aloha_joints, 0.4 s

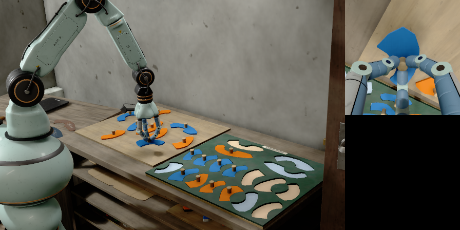R joints 22 33 120 5 23 -32, 385 -158 80, 0 0 -100, 99 10 0, 11, tips 0 -13 146, 12 7 147, -12 7 146. Torso joints 313. Base. Camera -696 -1478 817, 63 69 -36, 72 -69 -6
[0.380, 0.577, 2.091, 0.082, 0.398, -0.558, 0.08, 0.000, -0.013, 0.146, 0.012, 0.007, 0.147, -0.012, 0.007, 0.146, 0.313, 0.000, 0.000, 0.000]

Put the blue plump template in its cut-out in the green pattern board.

[0.494, 0.587, 2.063, 0.095, 0.419, -0.004, 0.00, 0.000, -0.003, 0.141, -0.001, -0.002, 0.139, 0.000, 0.000, 0.139, 0.313, 0.000, 0.000, 0.000]
